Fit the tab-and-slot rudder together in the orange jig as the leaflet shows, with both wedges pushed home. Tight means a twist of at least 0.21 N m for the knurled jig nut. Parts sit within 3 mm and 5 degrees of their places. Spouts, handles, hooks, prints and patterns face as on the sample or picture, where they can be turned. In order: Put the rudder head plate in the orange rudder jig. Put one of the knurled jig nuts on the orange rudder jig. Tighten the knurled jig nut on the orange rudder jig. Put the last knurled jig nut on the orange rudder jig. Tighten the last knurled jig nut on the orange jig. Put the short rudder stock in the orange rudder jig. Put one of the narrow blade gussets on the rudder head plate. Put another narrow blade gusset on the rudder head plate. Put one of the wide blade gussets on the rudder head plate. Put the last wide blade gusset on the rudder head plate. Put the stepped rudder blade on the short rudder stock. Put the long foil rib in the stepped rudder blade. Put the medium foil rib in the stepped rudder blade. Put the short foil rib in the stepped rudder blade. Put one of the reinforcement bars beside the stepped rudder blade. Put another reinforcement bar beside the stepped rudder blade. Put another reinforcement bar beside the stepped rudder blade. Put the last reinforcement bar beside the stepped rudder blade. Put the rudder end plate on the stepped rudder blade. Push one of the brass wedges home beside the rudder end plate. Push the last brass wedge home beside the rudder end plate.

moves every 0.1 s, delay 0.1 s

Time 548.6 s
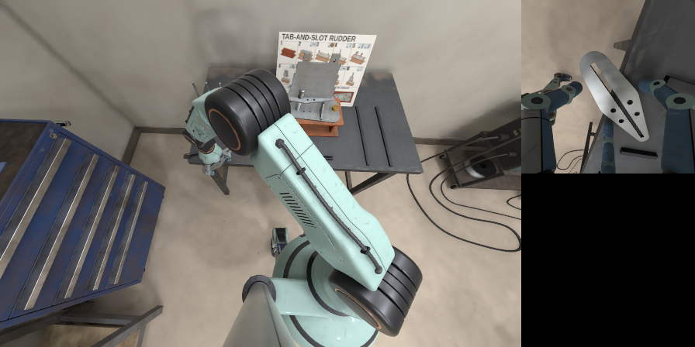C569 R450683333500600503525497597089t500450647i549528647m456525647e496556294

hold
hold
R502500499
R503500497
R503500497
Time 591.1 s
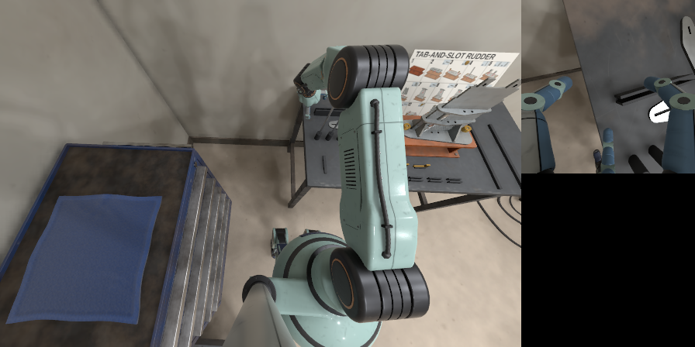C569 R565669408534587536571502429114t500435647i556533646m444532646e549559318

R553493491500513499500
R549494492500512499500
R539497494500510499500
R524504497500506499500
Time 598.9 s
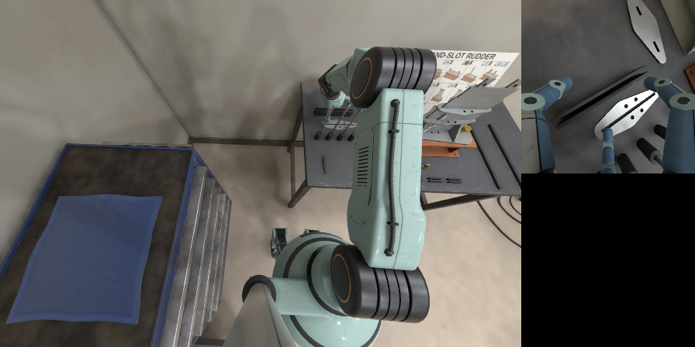C569 R591672402542587527552501415114t500435647i556533646m444532647e560561319

hold
R500501500
hold
hold
R500501500
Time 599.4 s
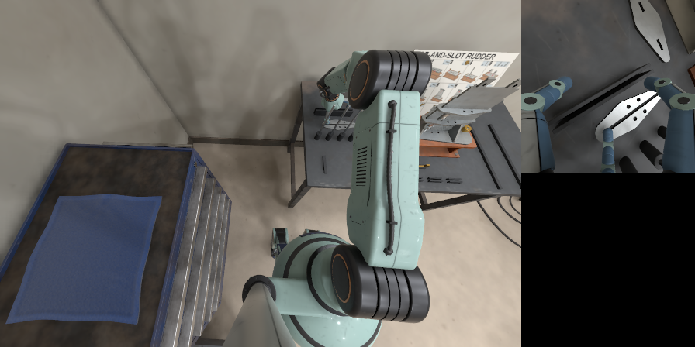C569 R591674402542586527552501415114t500435647i556533646m444532647e560562319

R500503500
R500505500
R500500500
Rm499500500
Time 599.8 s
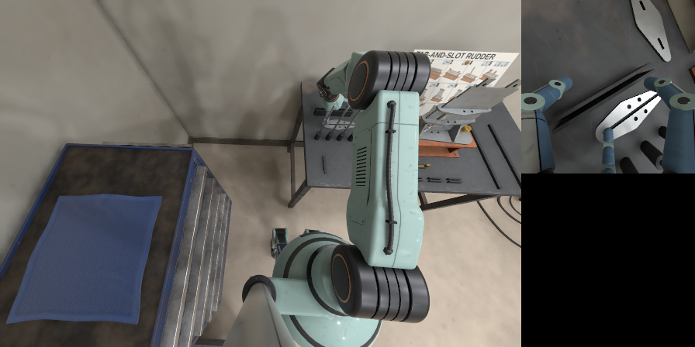C569 R591675402542587527552501415113t500435647i556533646m445532647e560563320

hold
hold
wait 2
R495501496
R491502492
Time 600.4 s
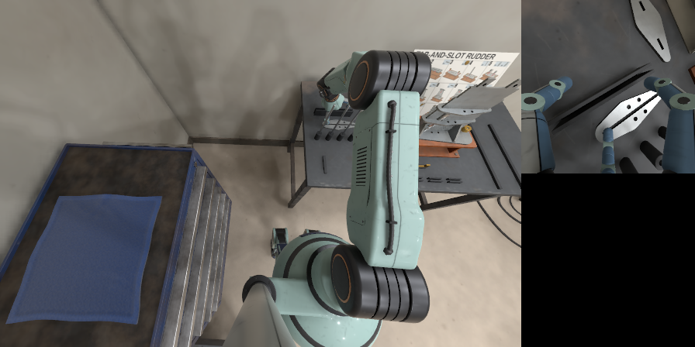C569 R591674402542587527552501415114t500435647i556533646m444532647e560563320

R487501491500498500500
R484501493500495500500
R481501496500493500500
R479500498500493500500m495500499
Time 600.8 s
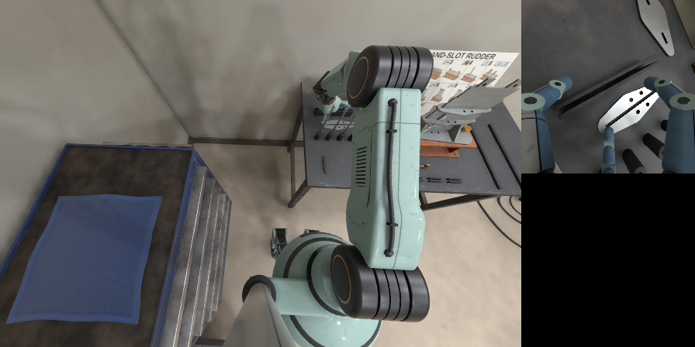C569 R586675399541586529555501417112t500435647i556533646m447533647e557560318

R479500500500493500500m494500499
R479501503500493500500m494500499
R480501505500493500500m497500500
R482500507500493500500m500500501
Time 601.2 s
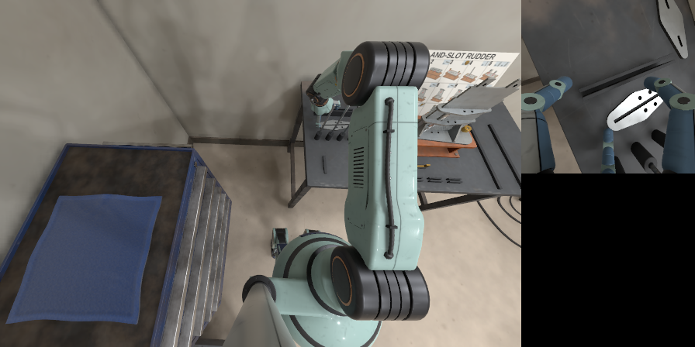C569 R577675399538586533564501423115t500435647i556533646m443533646e554558318

R482500508500493500500
R484500510500495500500m502500500
R485500511500497500500
R486500511
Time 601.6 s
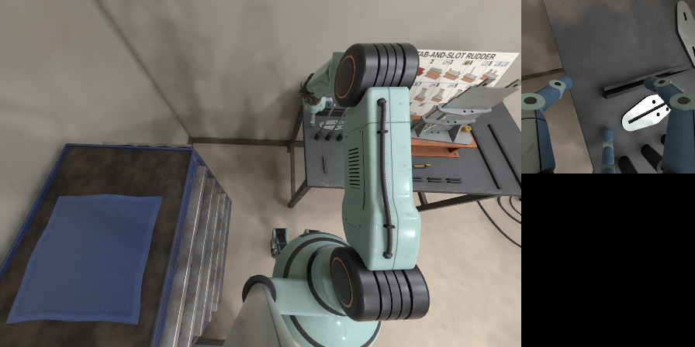C569 R569675403535586536571501430115t500435647i556533646m443533647e551559318

R486500511500499501500
R487500511
R489500509500500500500
R491500507
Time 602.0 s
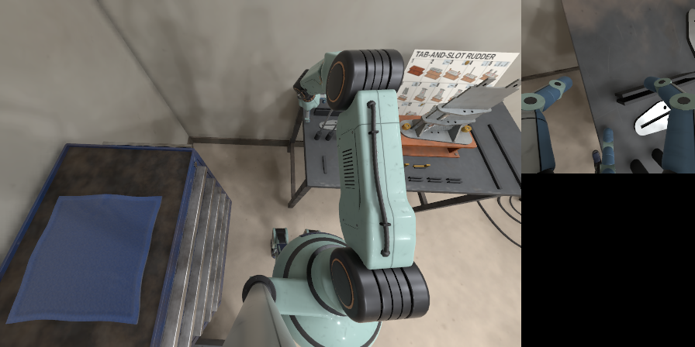C569 R563675408534587537572501431114t500435647i556533646m444532646e548563320

R495500504
R499500501
hold
hold
R500492500
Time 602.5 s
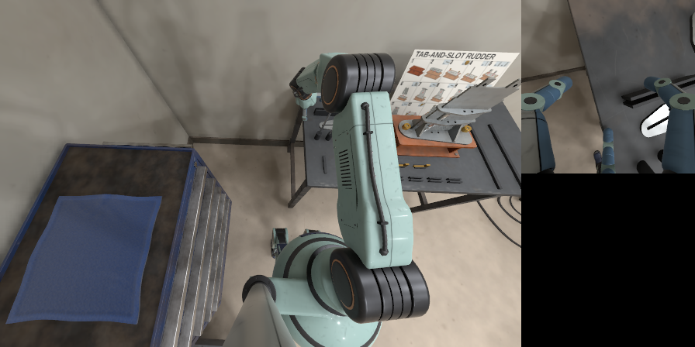C569 R561675409534587537572501431114t500435647i556533646m444532646e546564320

R503484499500501500500
R516483495500504500500
R532487490500508500500
R542490487500512500500
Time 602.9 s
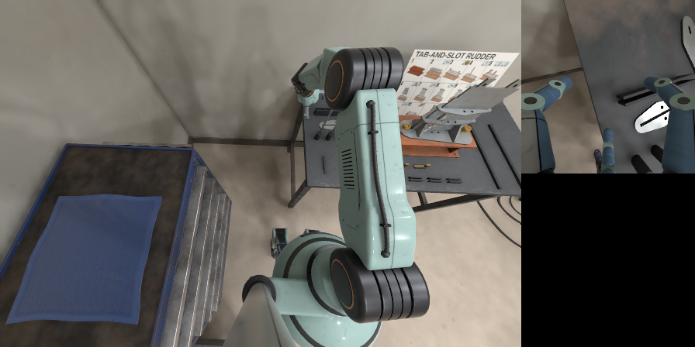C569 R564670409535586536570501429114t500435647i556533646m444532646e548560319

R546491485500513500500
R542494487500512500500
R534498489500510500500
R520505493500506500500
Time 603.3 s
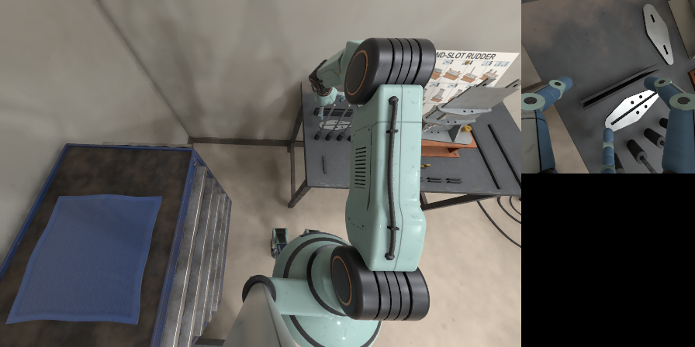C569 R582666403541586530557502418114t500435647i556533646m444532646e555556317

R507510498
R501508500
hold
hold
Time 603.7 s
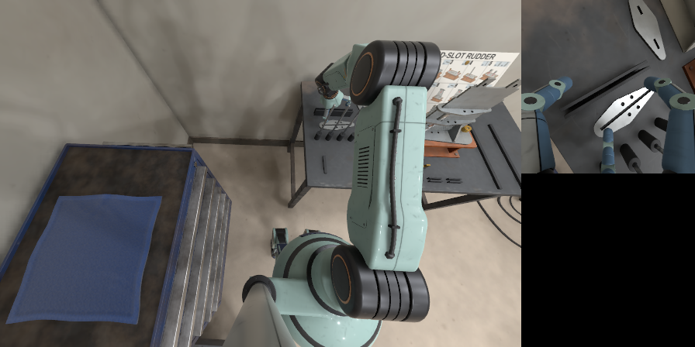C569 R588669401542587527552502415114t500435647i556533646m444532646e558557317

R499506500
R499511500
R499513501499500499500
R500511501
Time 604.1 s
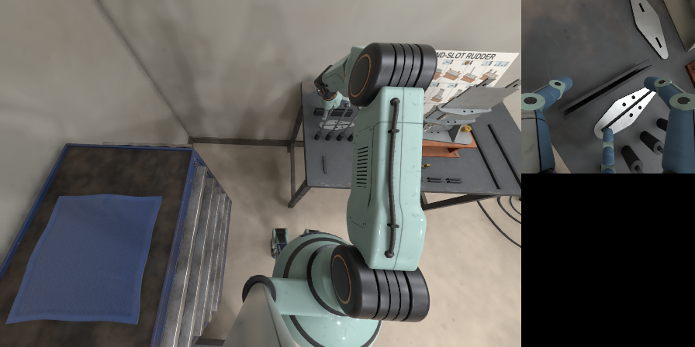C569 R587671401542586527552501415114t500435647i556533646m444532646e558559318

R500506500
hold
hold
hold
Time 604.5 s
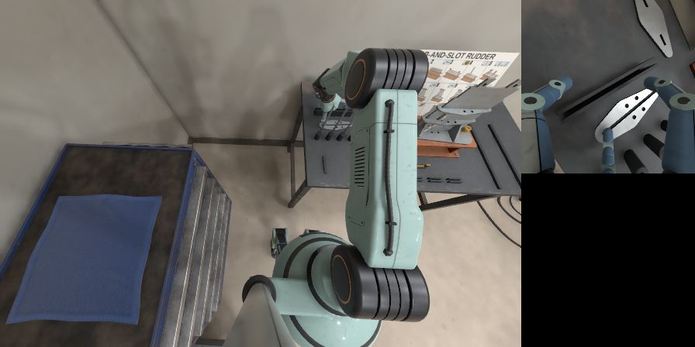C569 R587674401543586527552500415114t500435647i556533646m444532646e558562319

R500501500
R500504500
R500506500
R500500500
hold
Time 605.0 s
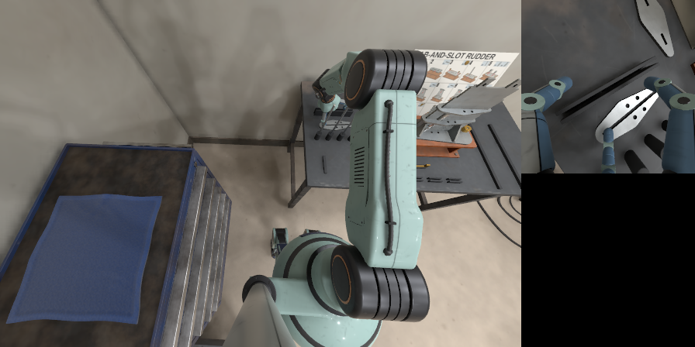C569 R587675401543586526552500415113t500435647i556533646m445533646e558562320

Rm498500500
hold
hold
hold
R494500500501497501500
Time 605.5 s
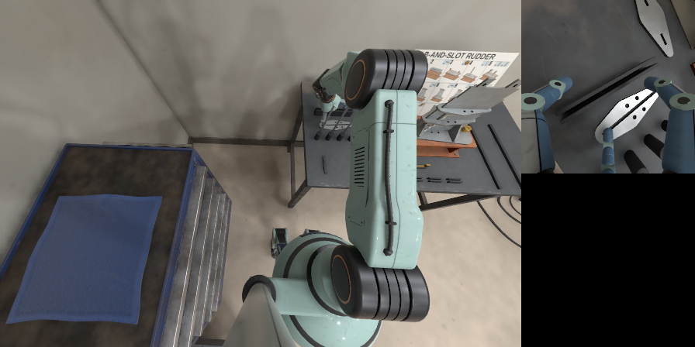C569 R587675401543586527552500415114t500435647i556533646m444532646e558562319

R487501501501494501500
R482501501501493500500
R480502501500492500500m498500500
R479502501500492500500m497500500
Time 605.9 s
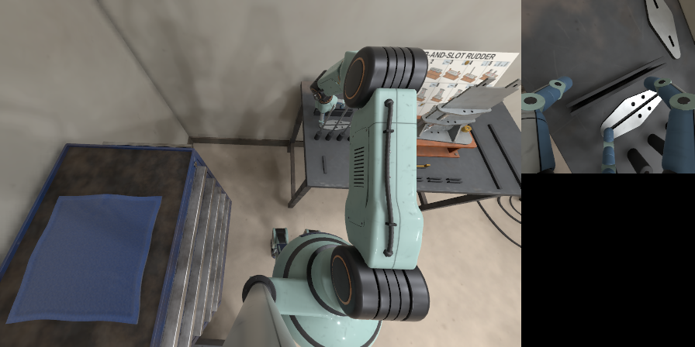C569 R583675401540586530558501419113t500435647i556533646m445533646e556560319

R478501501500492500500m496500500
R479500501501493500500m497500500
R479500501501493500500m499500500
R480500503500494501500m501500500
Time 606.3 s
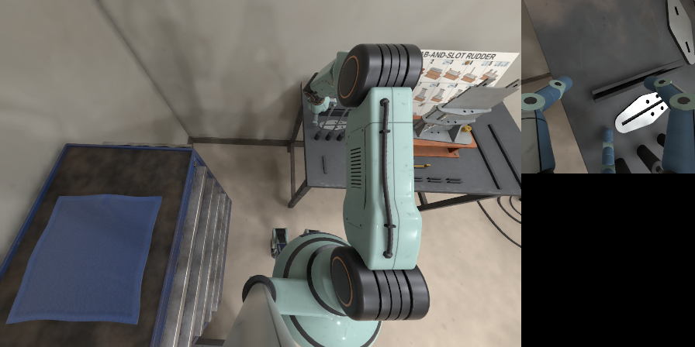C569 R573675402537586535567501426115t500435647i556533646m443533647e552559318

R482500505500496501500
R484500508500498500500
R486500510
R489500510
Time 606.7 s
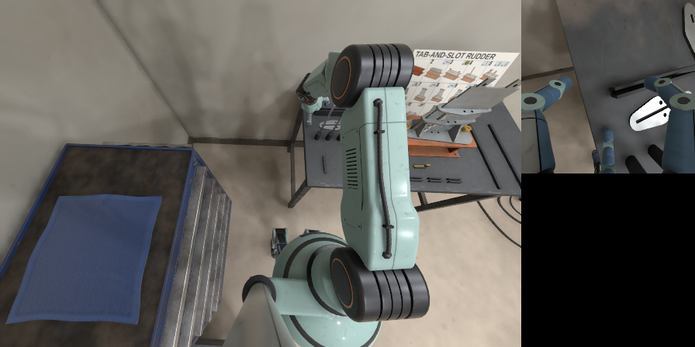C569 R565675404534586537572502430114t500435647i556533646m443533646e549559318

R491500508
R495500505
hold
hold
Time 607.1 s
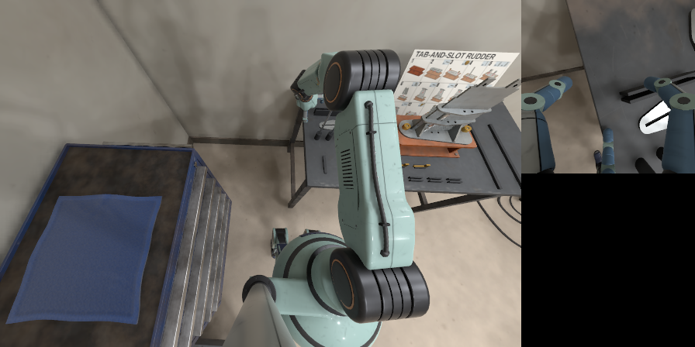C569 R561675407534586537572502431114t500435647i556533646m443533646e547562319

hold
R500492500
R503484499
R516483496500504500500
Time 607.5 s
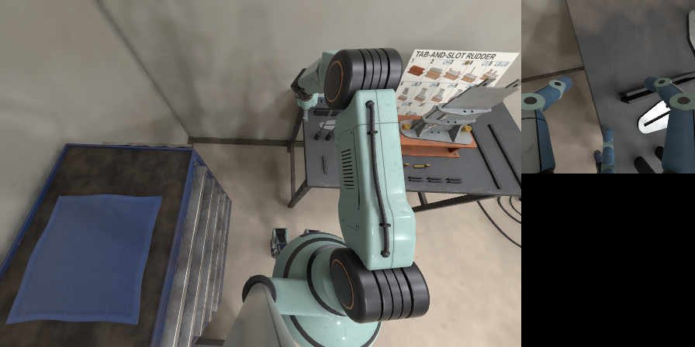C569 R561673407534586537572502430114t500435647i556533646m443533646e547561319

R530487493499508500500
R540490490499511500500
R546491489499513500500
R542494490500512500500
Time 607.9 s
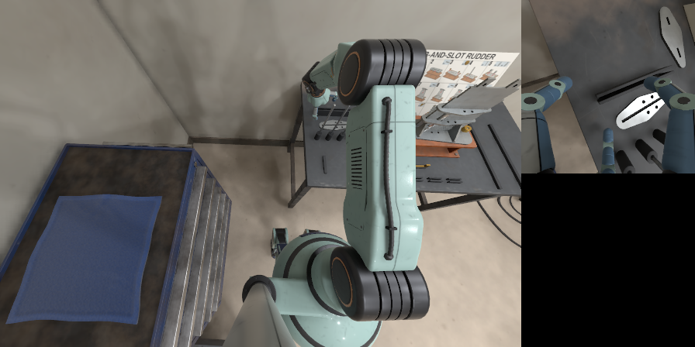C569 R575667404538587532562501422114t500435647i556533646m443533646e552557317

R533498492500510499500
R519505495500506499500
R507510499
R501507500
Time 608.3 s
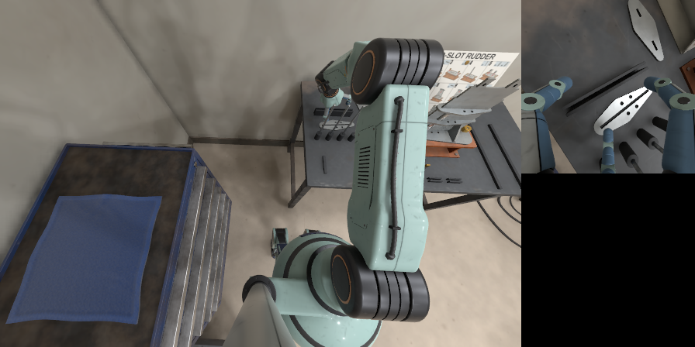C569 R587668401542587527552501415114t500435647i556533646m443533646e558556317

R500502500
hold
hold
R499506501
R499512501
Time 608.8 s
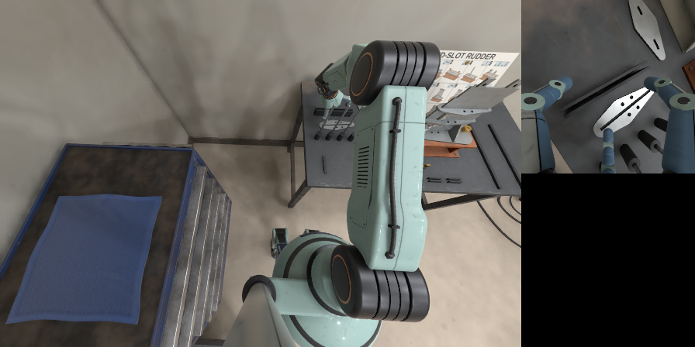C569 R588669401542586527552501415114t500435647i556533646m443533646e558558318

R499513500
R499510500
R500506500500501500500
R500502500
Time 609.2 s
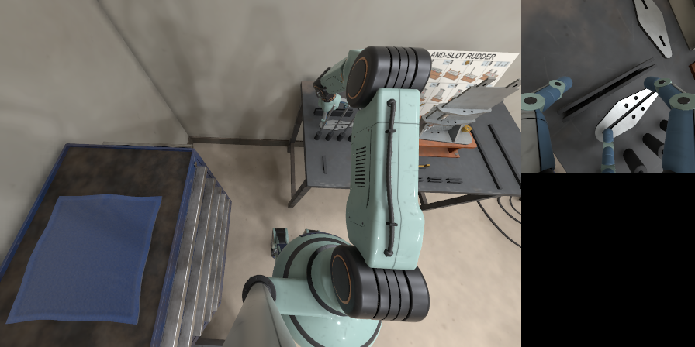C569 R587673401542586527553501415114t500435647i556533646m443533646e558561319

hold
hold
R500501500
R500503500
R500505500
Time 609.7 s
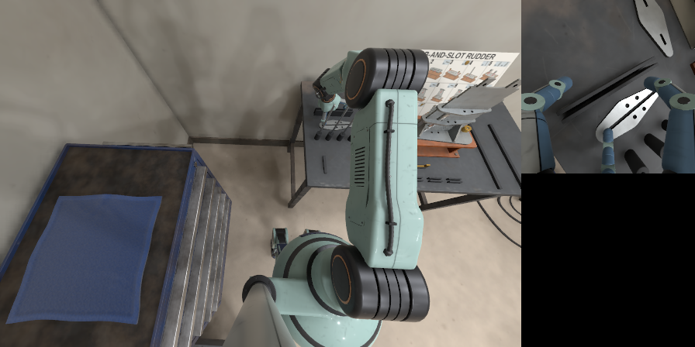C569 R587674401543586527552501414114t500435647i556533646m443533646e558562319

R500500500
hold
hold
hold
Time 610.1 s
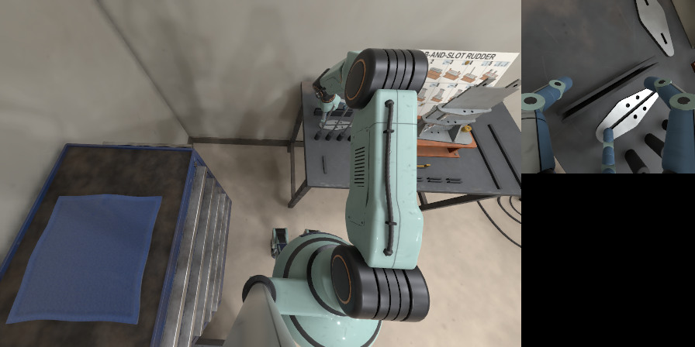C569 R587674401542587527552501414114t500435647i556533646m444533647e558562319

hold
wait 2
R499500499
R498500498
R498501498
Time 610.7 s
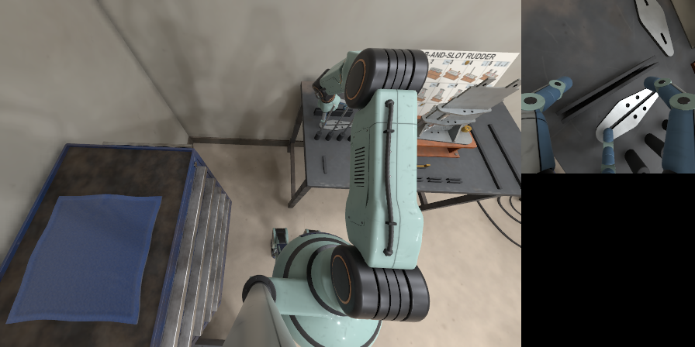C569 R587674401543586527552501414114t500435647i556533646m444533647e558562319

R499503499
R500504500
R500503500
R500503500
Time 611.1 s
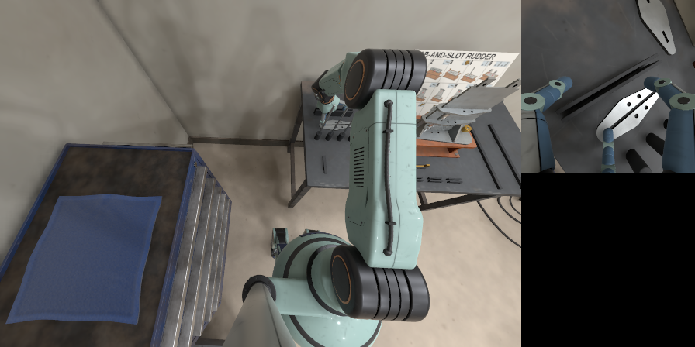C569 R586675400543586527552501414114t500435647i556533646m444533646e557562319

R500504500
R500500500m498500500
R501499500
Rm497500500
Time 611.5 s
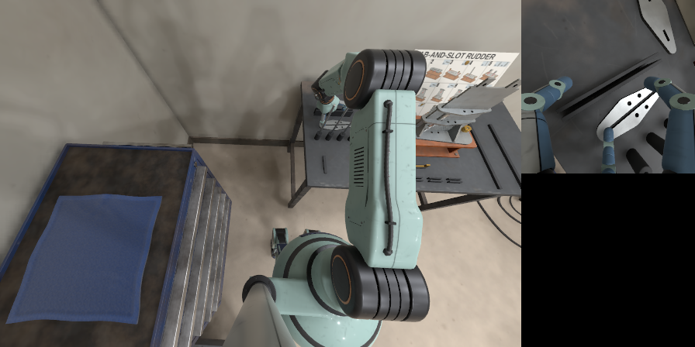C569 R586675400542587526552501414113t500435647i556533646m445532647e557562319

hold
Rm498501500
hold
R498501500500499500500m497501500
R494501501500496500500
R488501501500493500500
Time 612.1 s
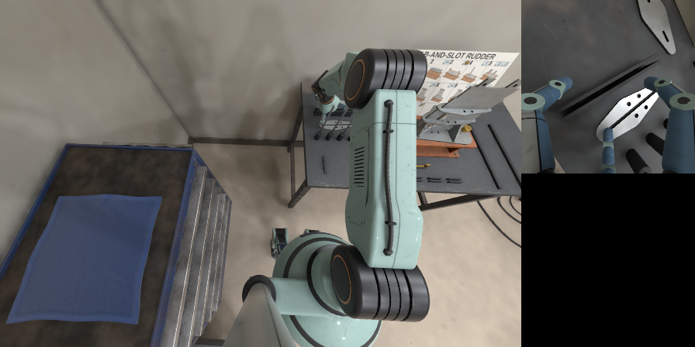C569 R586675400542587527552501415114t500435647i556533646m445532647e557562319

R483501501500491500500
R480501502501491500500
R479501502501492500500m494499500
R478501502500493500500
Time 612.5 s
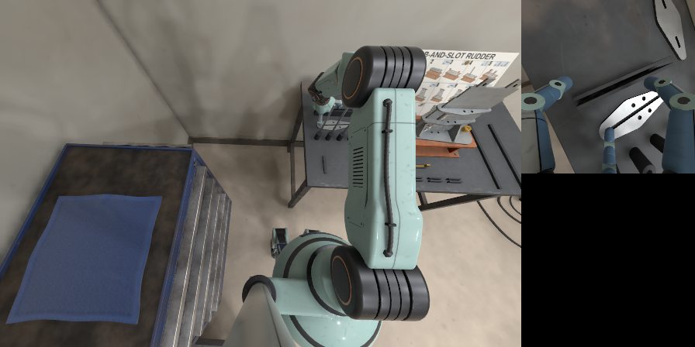C569 R580676401539586532562501422113t500435647i556533646m446534647e555560319

R479501501500493500500m493497499
R479501501501494501500m493497499
R480501503501495501500m493496499
R481501506500497500500m493496499
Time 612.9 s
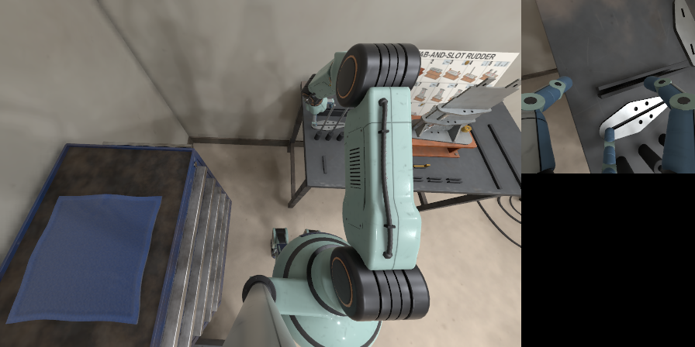C569 R571676401535587536570501429114t500435647i556533646m445534647e551559318

R484502510500499500500m493496499
R486502512
R489501511501500501500
R491501509
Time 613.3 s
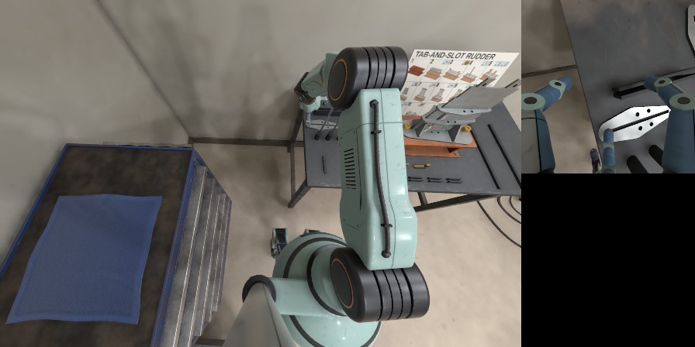C569 R564676405534587536573500431115t500435647i556533646m443534646e548561319

R495502506m496495500
hold
hold
R495501506
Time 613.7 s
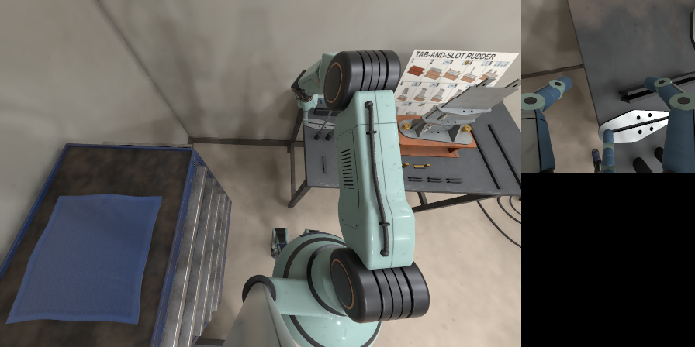C569 R562676407533587536573500432116t500435647i556533646m442534646e547562320

R490500510m497495501
R488500513m498494501
R488501514
R489501513
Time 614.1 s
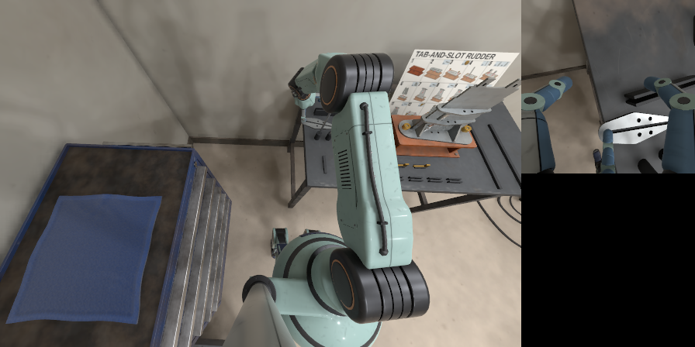C569 R558675410534587536573500432116t500435647i556533646m441534646e545565320

R490501511m499494500
R494501506
Rm499495500
R500501502
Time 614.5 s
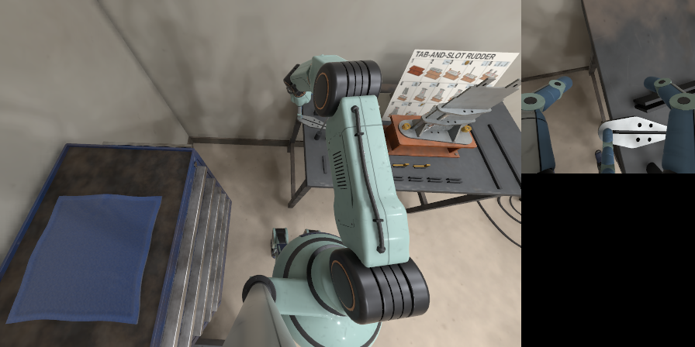C569 R555675413534587536573500432114t500435647i556533646m443531647e543569321

hold
Rm499499500
hold
Rm499501500
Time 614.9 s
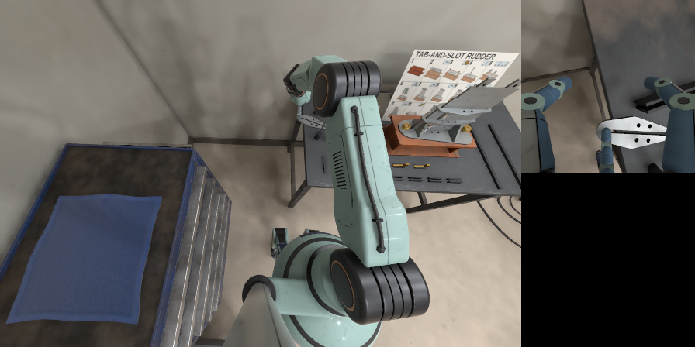C569 R554675414533587537573501432114t500435647i556533646m443529647e543569321

hold
R498501503m499502500
R495501505m499502500
R493501507m499502500
R493501508
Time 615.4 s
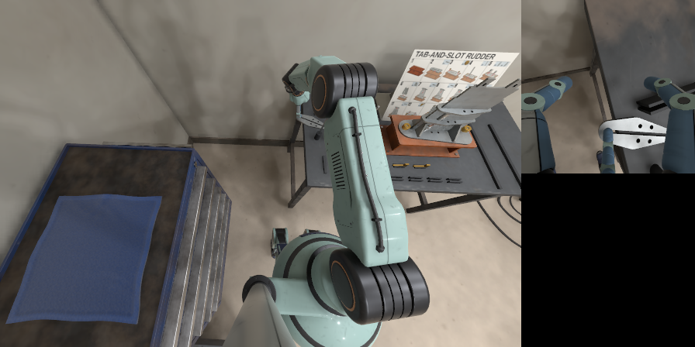C569 R553675415533587537573501431114t500435647i556533646m444533647e543570322

R493500508
R493500507501500500500m498497500
Rm498496500
Rm498495500
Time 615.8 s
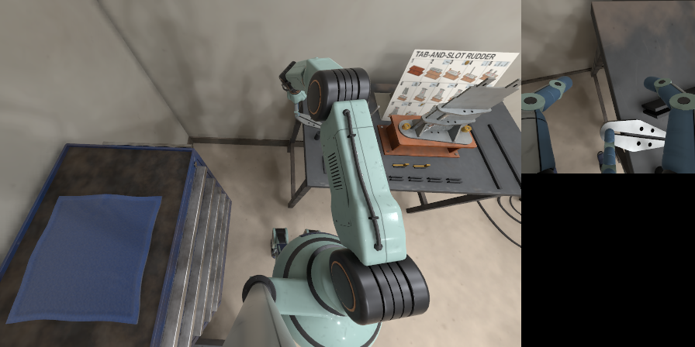C569 R550675418534587537573501432115t500435647i556533646m444535647e541573322

hold
Rm499496500
hold
hold
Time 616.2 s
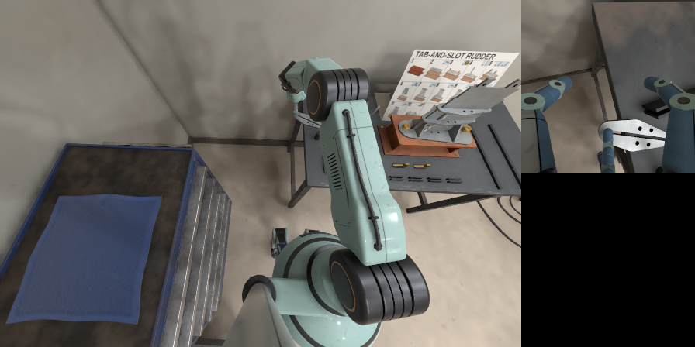C569 R550675418534587537573501432114t500435647i556533646m443532646e541574322

hold
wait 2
R497501503
R495500505m499500500
R494500505
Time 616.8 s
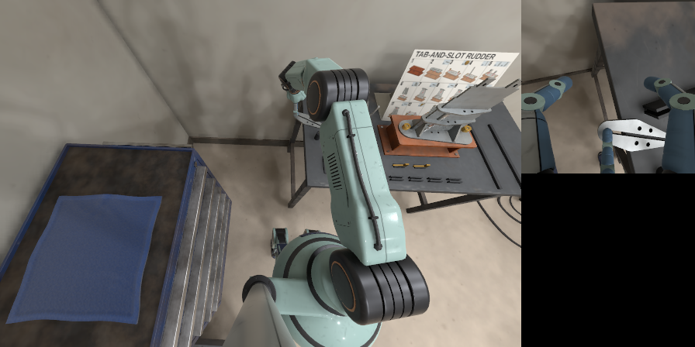C569 R550675418534587537573501432114t500435647i556533646m443532646e541574322

R494500505
hold
Rm500497501
hold
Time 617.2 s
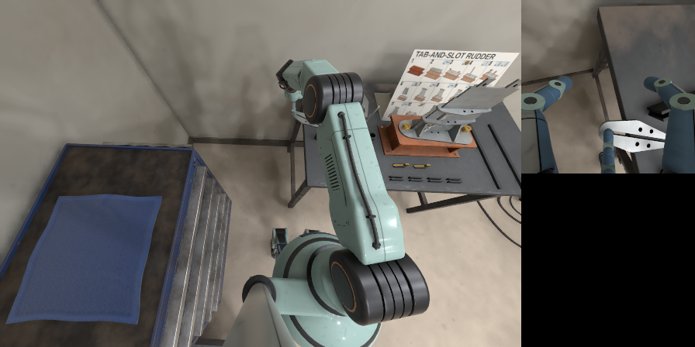C569 R548675420534587537573501432115t500435647i556533646m443533646e540576323

hold
hold
hold
hold
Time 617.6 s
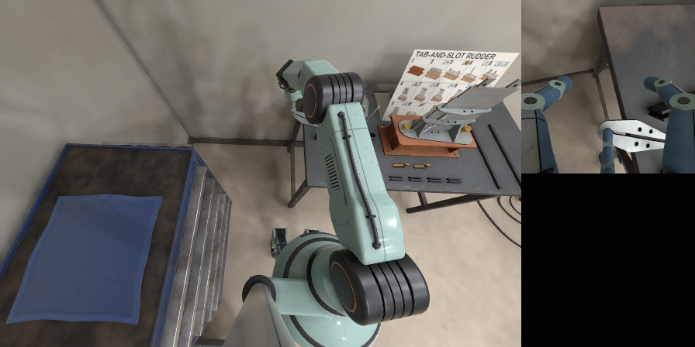C569 R548675420534587537573501432114t500435647i556533646m443532647e540576323

R500491500
R500482499500499499500t500506500i494497500m504498499
R498484493500495493500t500512500i489493500m509496499
R496493486500490486500i489493500m510496499
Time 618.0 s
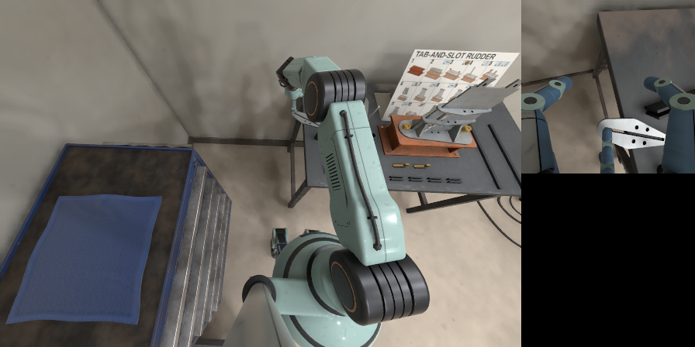C569 R548671420534586537573501432112t500436647i556532646m444530647e540573322

R493499479500486479500t500508500i489493500m511495500
R492501474499483474500t500504500i489494500m511494500
R491502473497483471500t500504500i489494500m511494500
R492504474495484470500t500505500i489494500m511494500
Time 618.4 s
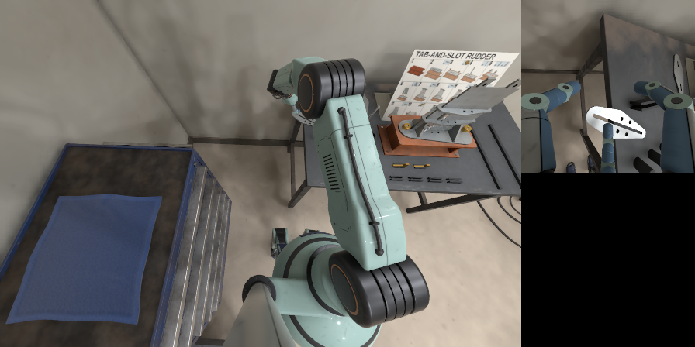C569 R546669411549574546582478448085t500447647i542524646m456525646e533566319

R492508475494485469500t500507500i490494500m511494500
R493511476493487468500t500511500i490494500m510494500
R494515478493489467500t500512500i490494500m510494500
R494519479492491467500t500512500i490494500m510494500
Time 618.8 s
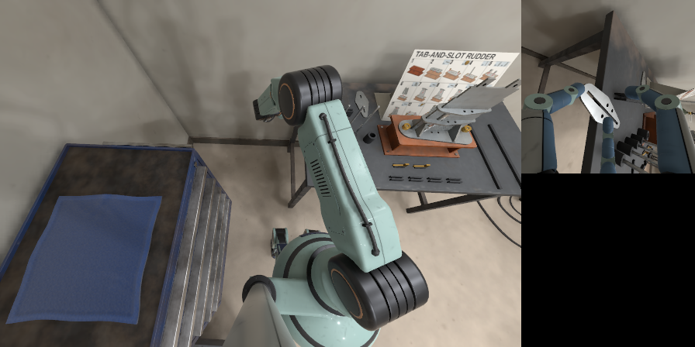C569 R543671401567552554573438470061t500455647i530517646m469518647e524571317

R494521480490493467500t500512500i490494500m510494500
R494520481490495468500t500512500i491495500m510494500
R495519482490497470500t500512500i496498500m505498500
R496517484491499473500t500512500i496498500m505498500
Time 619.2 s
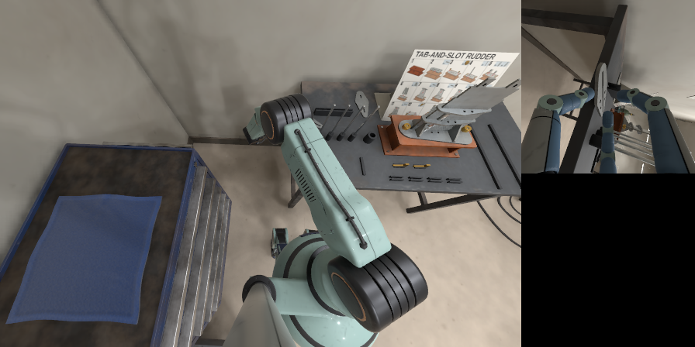C569 R541679392579523557536408487034t500470647i519511647m480511647e515590317

R499515487492500477500t500504499i494497498m505497498
R502512492494500483500t500510495i483490492m517490492
R508506500497500491500t500505498i495497497m506497497
R511502506499500497500t500513495i488493493m512493493
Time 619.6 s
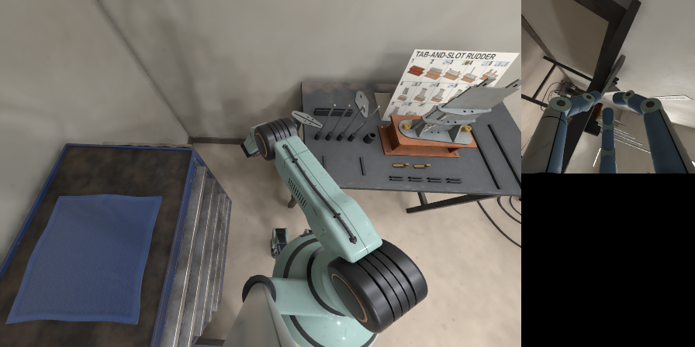C569 R540684387583502556503400499015t500481645i512507645m487507645e512607315

R508500505t500497502i504503503m496502503
R503501502500500500500t500503499i495497498m506497498
Rt500494504i509506505m492505505
R500500500
